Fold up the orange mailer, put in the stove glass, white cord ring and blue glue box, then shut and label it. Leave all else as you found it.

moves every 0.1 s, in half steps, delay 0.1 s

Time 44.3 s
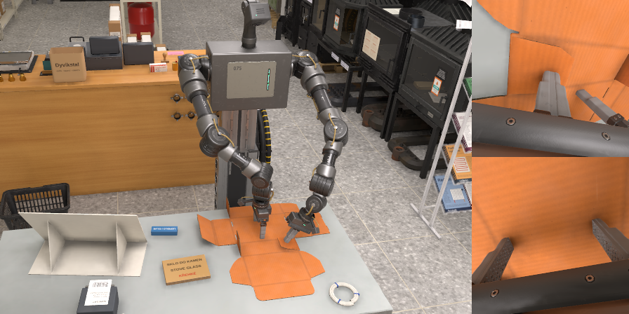C531 R543833651500600500480500598108e493731661 L569830629451586490415450483000e617730684

L532458512504500486500
L568418531506500475500
L597422568506500466500
L612462605509500461500
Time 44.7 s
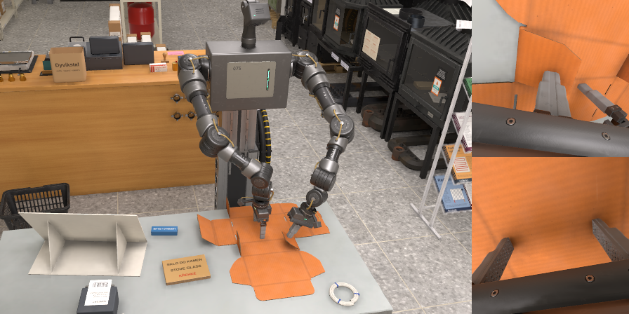C531 R543833651500600500480500598108e493731661 L577820633461592491410460482000e632718684

L625498615511500462500
L634516604509500466500
L641526599508500467500
L634530592509500470500
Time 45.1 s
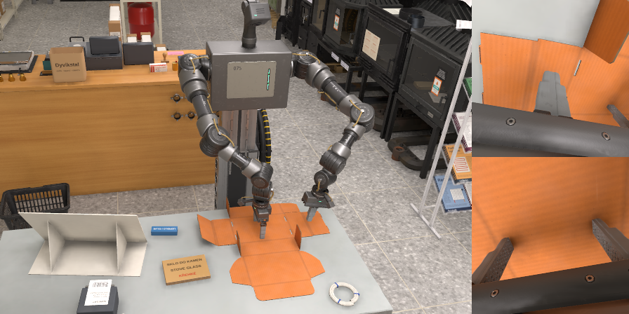C531 R543833651500600500480500598108e493731661 L602819656485599496403485480000e649713694

L605544570507500476500
L562556540504502486500
L527544517
L510518503502500497500
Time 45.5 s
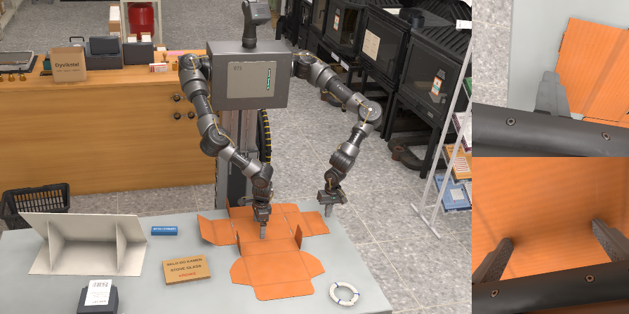C531 R543833651500600500480500598108e493731661 L621828668499600499402499481000e654716699

L502502497
hold
hold
hold
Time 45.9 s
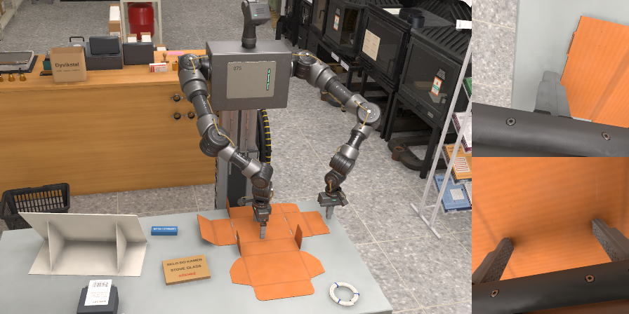C531 R543833651500600500480500598108e493731661 L621829669500600500402500481000e653716699

L500502496
L501504494
L502504492
hold
hold
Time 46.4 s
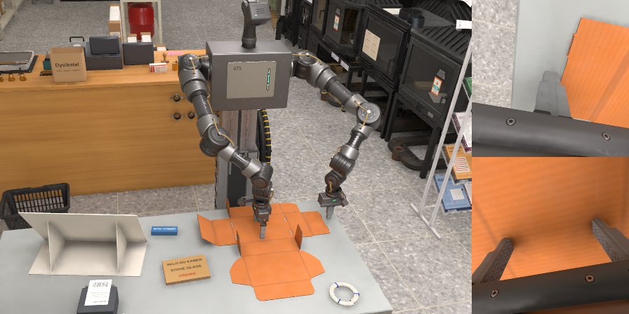C531 R543833651500600500480500598108e493731661 L622829668500600500402500480000e653717699

hold
L499518497
L498532496
L497532498
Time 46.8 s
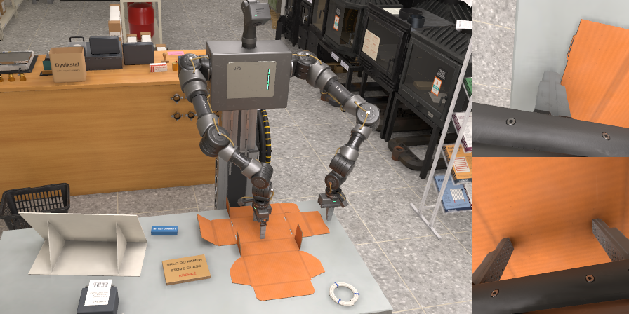C531 R543833651500600500480500598108e493731661 L621832668500600500402500481000e652719699

L496522495
L488512493
L481506493
L479506492
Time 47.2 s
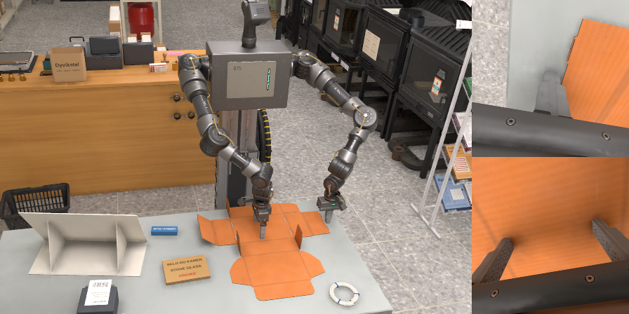C531 R543833651500600500480500598108e493731661 L620834668501600500402501480000e650720698

L487504494
L490492494
L490478494
L487466494
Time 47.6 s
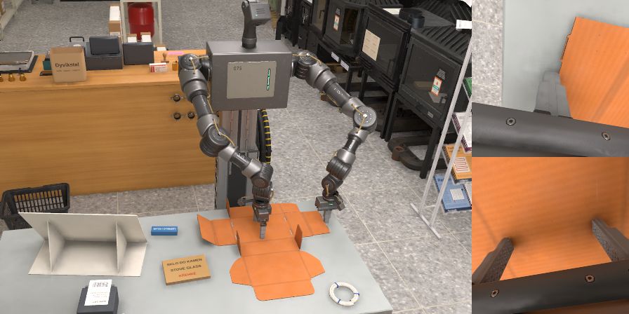C531 R543833651500600500480500598108e493731661 L619832668501600500402501480000e650719697

L481460493
L476462493
L468464490
L464468490e493476484
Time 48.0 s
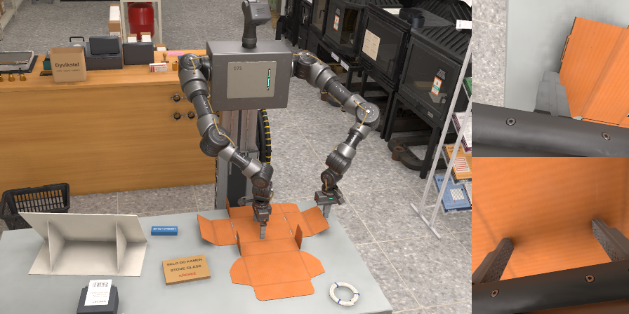C531 R543833651500600500480500598108e493731661 L616824667502600500402502480000e651715696

L467474489e492482486
L496500495
L527530502
L544558505
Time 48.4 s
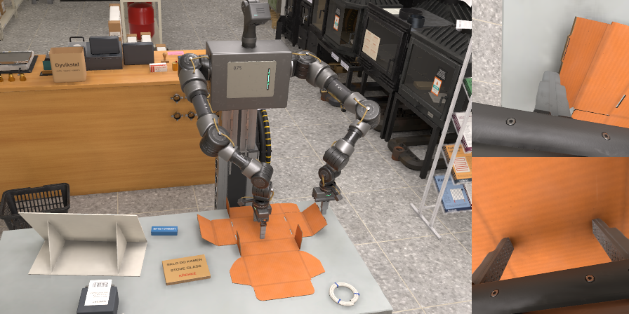C531 R543833651500600500480500598108e493731661 L616823667501600500402501480000e651713696

L539570505
L520556502
L498532496
L484510492
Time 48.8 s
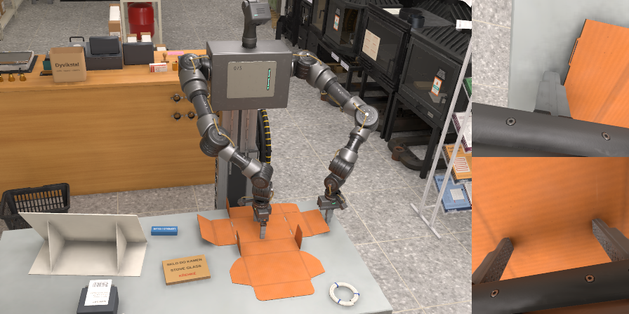C531 R543833651500600500480500598108e493731661 L620833668500600500402500481000e651720698

L481498493499500502500
L483480494499500506500
L481462493499500513500
L470452491495500523500
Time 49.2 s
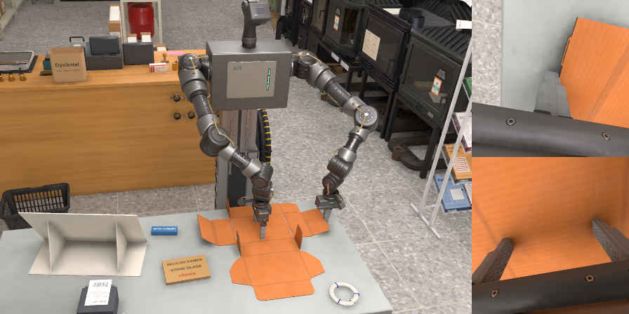C531 R543833651500600500480500598108e493731661 L618829667497600499402497480000e652718699

L458452489494500529500
L444460485495500532500
L429466483496500530500e510492506
L414482481495500532500e499506502
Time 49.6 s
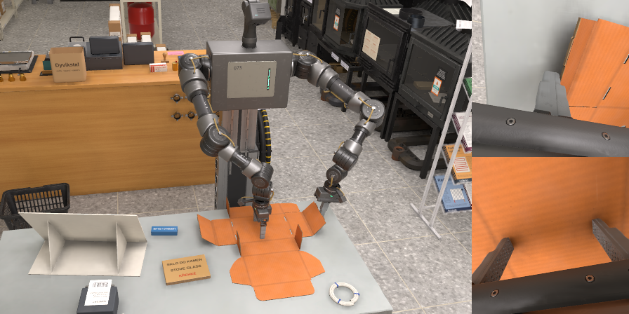C531 R543833651500600500480500598108e493731661 L608820665477597495405477481000e657714703

L421494483495500527500
L494498510500500500500
L566496545506500471500
L576500583509500459500
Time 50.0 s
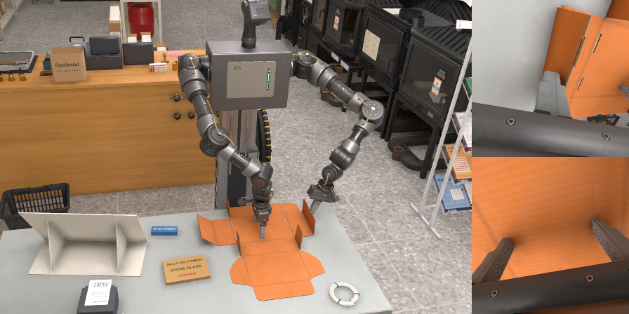C531 R543833651500600500480500598108e493731661 L605819668476597495405476481000e658714703

L535508605509500461500
L481522612507502469500
L447532596506502478500e453542469
L431546561504500489500e437552462
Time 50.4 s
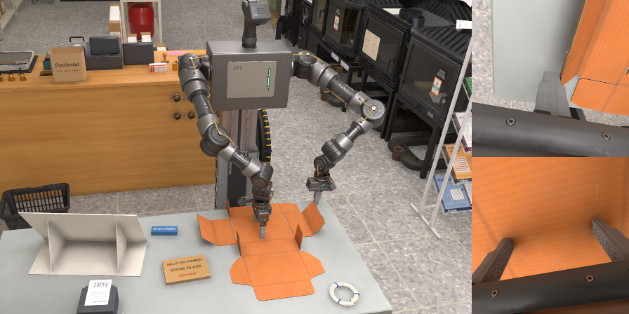C531 R543833651500600500480500598108e493731661 L605822689498600499402497481000e656717702

L433552523503500495500
L458536500
hold
hold
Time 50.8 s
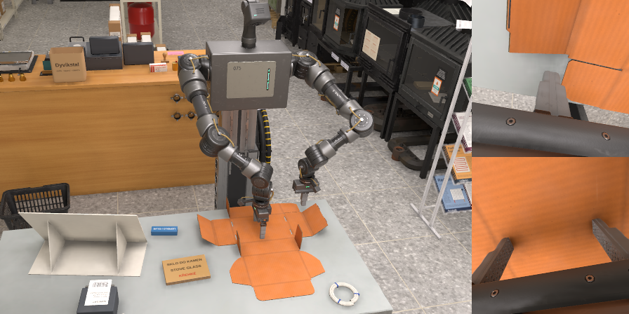C531 R543833651500600500480500598108e493731661 L595829692500600500402500481000e647724698

hold
hold
L499518495
L496532495
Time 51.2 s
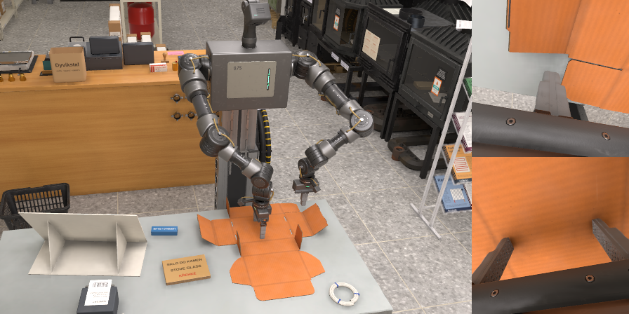C531 R543833651500600500480500598108e493731661 L595830692500600500402500481000e647725698

L495532497
L495520497
L487510494
L479506492
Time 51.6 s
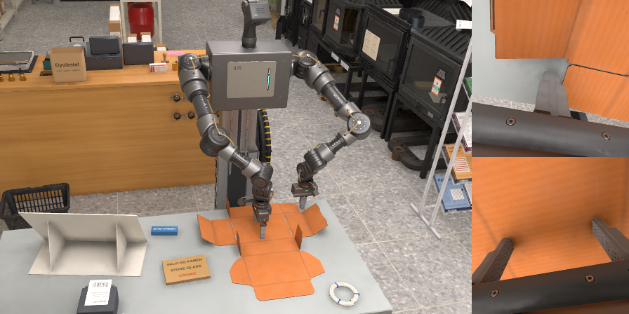C531 R543833651500600500480500598108e493731662 L595834692501600500402501481000e645728698

hold
L488504493
R500502496 L500502496500500500510
L500502496500500500505
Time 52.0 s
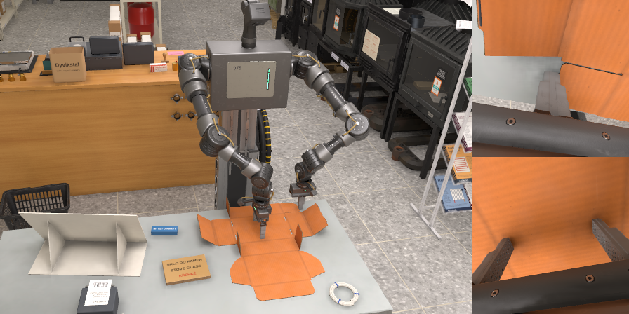C531 R543833651500600500480500598108e493731661 L593834692500600500402500480000e643728697

hold
hold
R497504501 L500502500500500500500
hold
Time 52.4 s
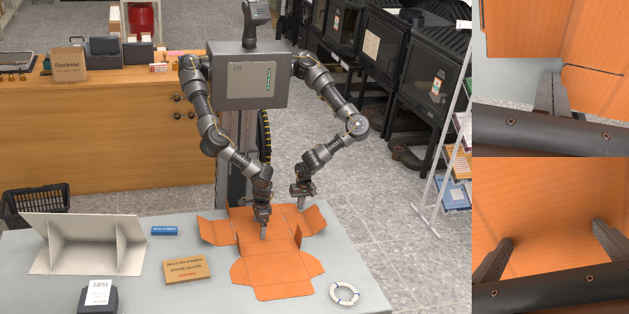C531 R543833650500600500480500598108e493731661 L593834691500600500402501481000e643728697

R498508503
R497512505
R497516505
R497520505 L500502500
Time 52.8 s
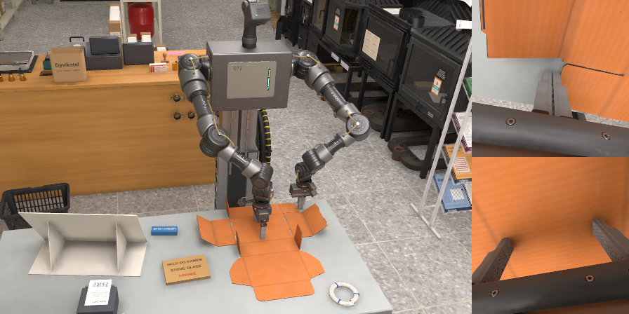C531 R543833650500600500480500598108e493731661 L593834691500600500402500481000e643728697

R497522505 L496502502
R497524505 L495502501
L495496501
L496488500
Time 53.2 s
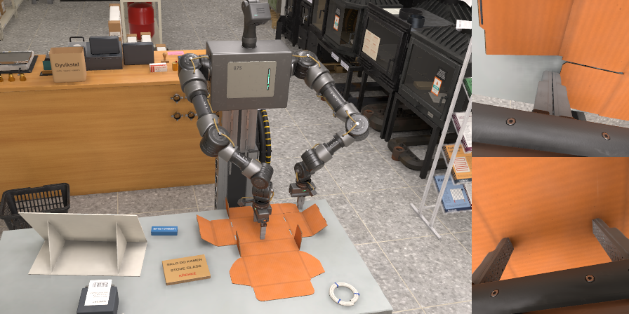C531 R543833650500600500480500598108e493731662 L592833692500600500402500481000e643728697

L495480497
L493474496
L489468496
L484466495
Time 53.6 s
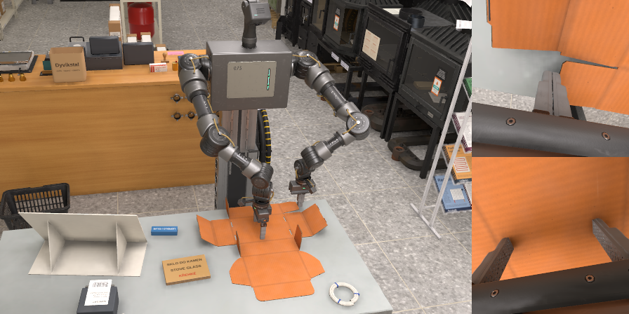C531 R543833650500600500480500598108e493731662 L591829692501600500402501480000e643726695

L481464493
L475464492
L468468490
L478480494499500502500
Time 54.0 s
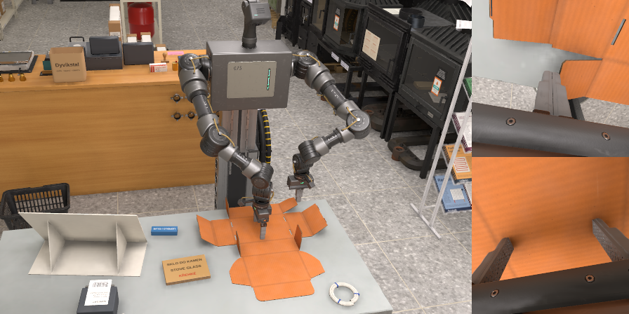C531 R543833650500600500480500598108e493731662 L588821691501600500402501480000e641722692

L510506499
L539538505
L549564508
L538566507
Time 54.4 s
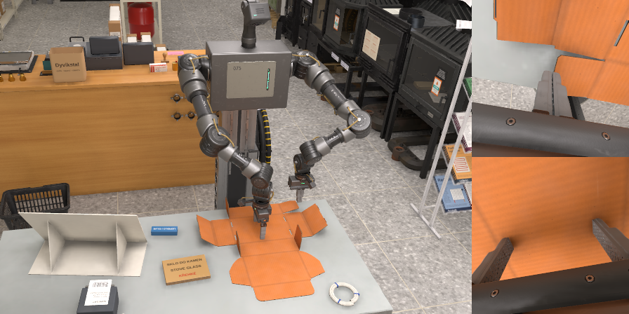C531 R543833650500600500480500598108e493731661 L593827692501600500402501480000e645725697

L513546501
L491524495e489510498
L481506493
L478492494501500503500
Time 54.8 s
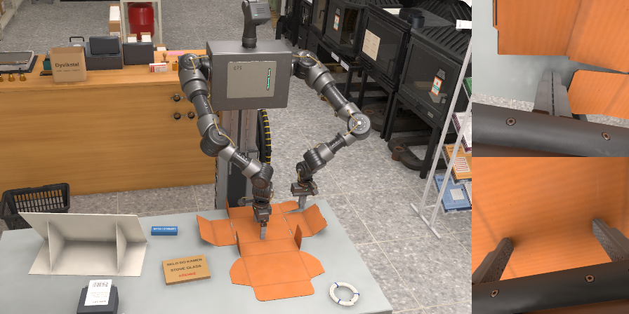C531 R543833650500600500480500598108e493731662 L593833692500600500402500481000e644728698

L483472494499500509500
L481456493498500515500
L475452492495500523500
L461454488494500529500
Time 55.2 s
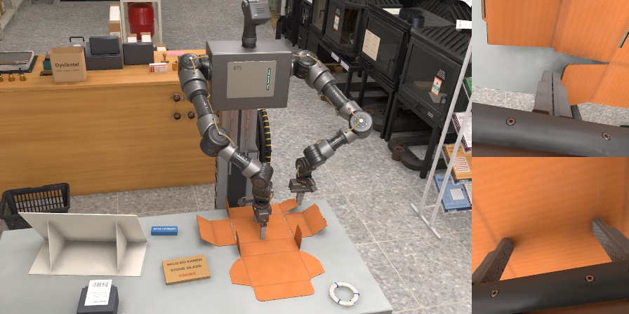C531 R543833650500600500480500598108e493731662 L589826692491600498402490481000e648725699

L445460486494500529500
L429468483494500529500
L416486480494500529500
L415504479495500532500e490530508
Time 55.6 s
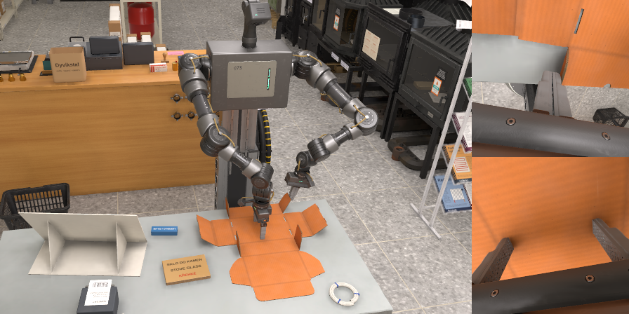C531 R543833650500600500480500598108e493731662 L575819689471595494406470481000e651725702

L423522481494500529500
L438538483494500525500
L452550487497500521500
L466552491498500515500
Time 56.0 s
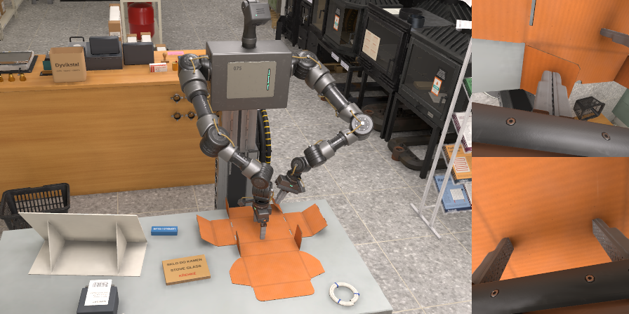C531 R543833650500600500480500598108e493731661 L561825686454588491413453483000e647734705

L478540494
L485526493
L493512496499500502500
L507492497499500497500
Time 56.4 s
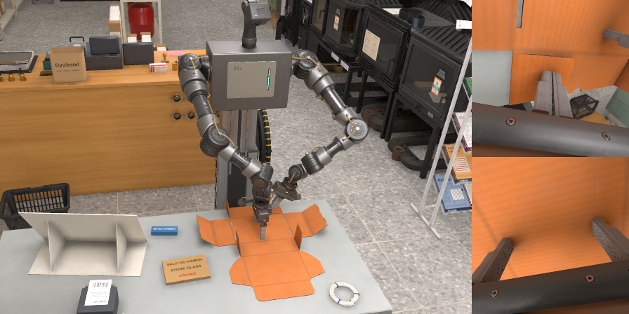C531 R543833650500600500480500598108e493731661 L559831685451587490415450483000e645738706

L533452499503500488500
L565426490506498478500
L594436472507498474500e531414467
L606460456507500469500e517420464
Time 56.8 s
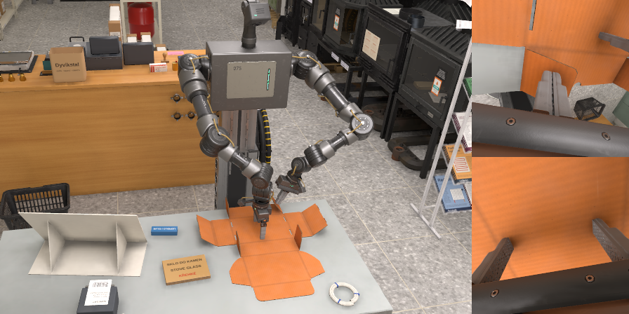C531 R543833650500600500480500598108e493731661 L569819684462592492410461482000e650727702

L603464445509500466500
L584454446509500466500
L553440455507500469500
L527440467506500475500
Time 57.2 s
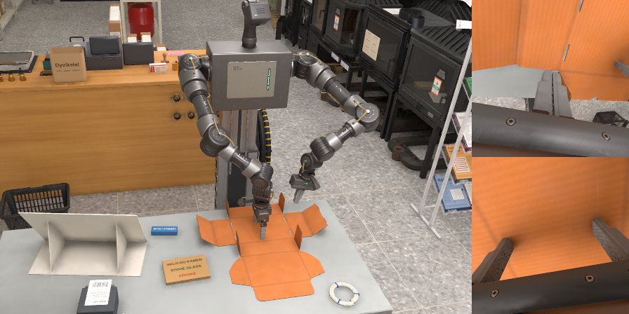C531 R543833650500600500480500598108e493731661 L586810674483598496403483480000e649713694

L511464481505500484500
L505490491502500492500
L504502498
hold
